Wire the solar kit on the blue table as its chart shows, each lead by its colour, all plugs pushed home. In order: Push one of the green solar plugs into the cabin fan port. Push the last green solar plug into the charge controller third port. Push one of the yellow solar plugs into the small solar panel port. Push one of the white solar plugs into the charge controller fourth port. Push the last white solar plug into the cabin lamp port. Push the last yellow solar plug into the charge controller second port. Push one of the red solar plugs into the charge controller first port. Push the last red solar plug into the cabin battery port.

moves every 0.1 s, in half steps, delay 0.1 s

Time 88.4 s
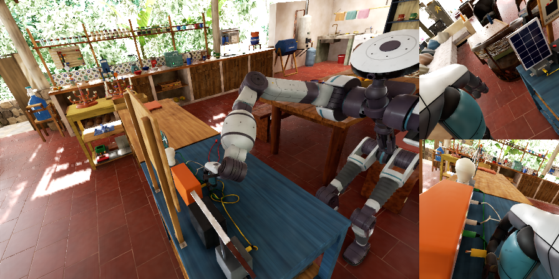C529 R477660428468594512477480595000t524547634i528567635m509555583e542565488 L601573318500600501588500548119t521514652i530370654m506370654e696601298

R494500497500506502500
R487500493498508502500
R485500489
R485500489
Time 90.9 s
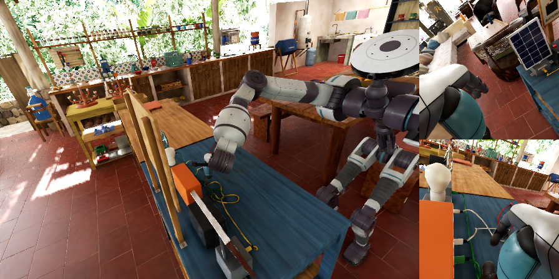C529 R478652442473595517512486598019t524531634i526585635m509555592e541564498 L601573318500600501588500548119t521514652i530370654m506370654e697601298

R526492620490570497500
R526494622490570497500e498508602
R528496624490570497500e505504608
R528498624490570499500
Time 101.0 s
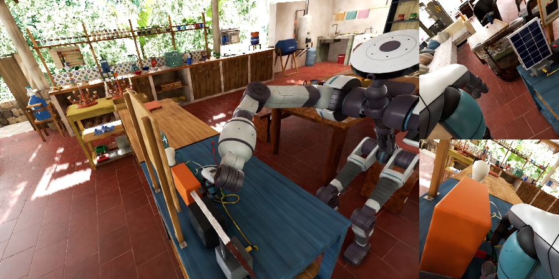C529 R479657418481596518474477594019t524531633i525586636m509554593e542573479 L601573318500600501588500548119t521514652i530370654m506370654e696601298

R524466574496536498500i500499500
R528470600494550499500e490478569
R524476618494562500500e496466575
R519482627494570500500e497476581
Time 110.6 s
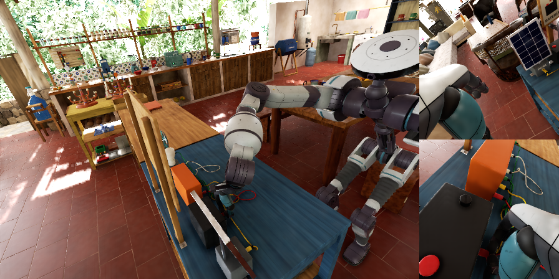C529 R495660383501596472463526589000t521545633i528566636m509555582e543575478 L602572318500600501588500548119t521514652i530370654m506370654e696601298

Rm500499502
hold
R496502496t503499500i500501499m500500503
R500500498t504492500i499511499m500500506
R502500500t503487500i498517499m500501505
R502498502t501488501i498516500m500502504
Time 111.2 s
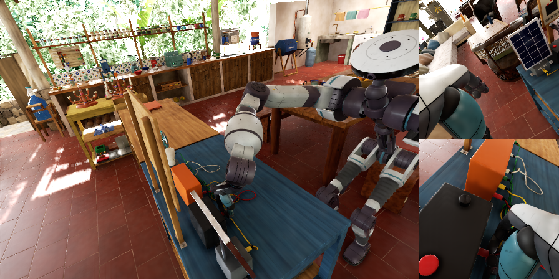C529 R495660383500596472462526589003t524541633i527573635m509554588e542574478 L601573318500600501588500548119t521514652i530370654m506370654e696601297

R504492504m500500504
R506482505t500497500e502484504
R515470515500496500500e500474520
R528460526500494500500e499464536
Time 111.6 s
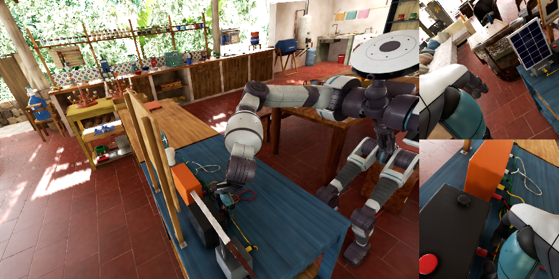C529 R496658384500596472462526589019t524531634i525586635m509555592e542571480 L601573318500600501588500548119t521514652i530370654m506370654e696601298

R542450545500488500500
R555446564500484498500
R560436573500480498500
R565438577502480498500
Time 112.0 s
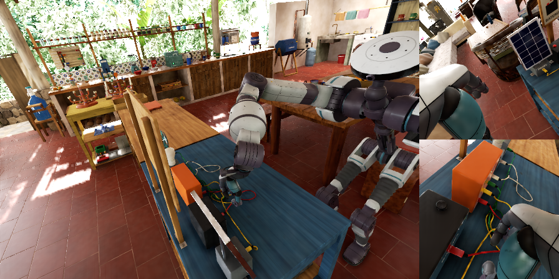C529 R506647394503596472454526585019t524531633i525586635m509555592e542561497 L601573318500600501588500548119t521514652i530370654m506370654e696601297

R564440573502480498500e510456594
R560444565502482498500e513460583
R544458551502486498500e511472565
R529474534502490498500
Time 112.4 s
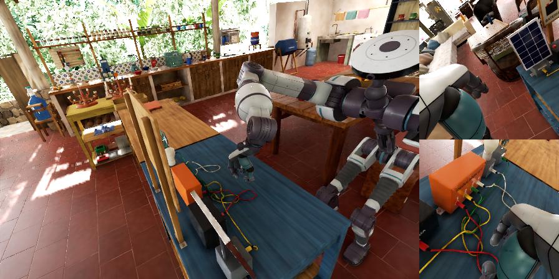C529 R519635409506596473443526578019t524531633i525586635m509555592e544554515 L601573318500600501588500548119t521514652i530370654m506370654e696601298

R513488517
hold
hold
R500500498500500498500
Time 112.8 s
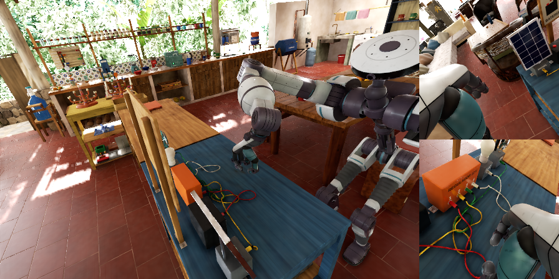C529 R521633413507596473440526576019t524531633i525586635m509555592e545553518 L601573318500600501588500548119t521514652i530370654m506370654e696601298

hold
hold
hold
hold
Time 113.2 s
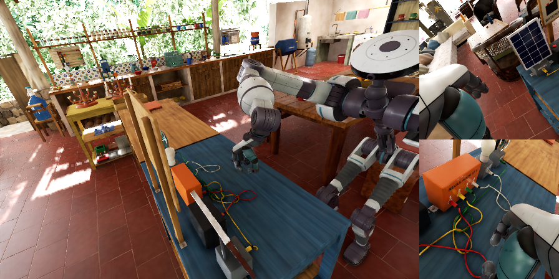C529 R521633412508596473441526576019t524531633i525586635m509555592e545553518 L601573318500600501588500548119t521514652i530370654m506370654e696601298

hold
hold
hold
hold
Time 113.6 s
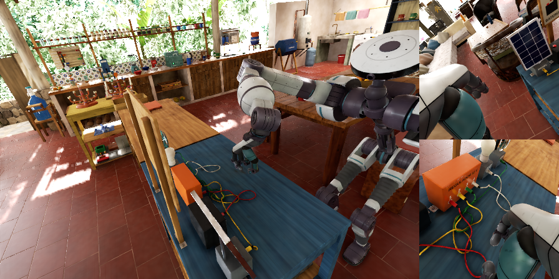C529 R521633412508596473441526576019t524531633i525586635m509555592e545553518 L601573318500600501588500548119t521514652i530370654m506370654e696601298

hold
hold
hold
hold
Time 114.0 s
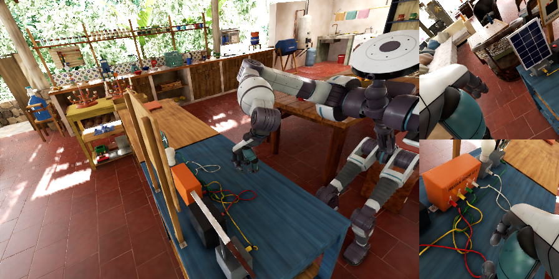C529 R521633412508596473441526576019t524531633i525586635m509555592e545553518 L601573318500600501588500548119t521514652i530370654m506370654e696601298

done
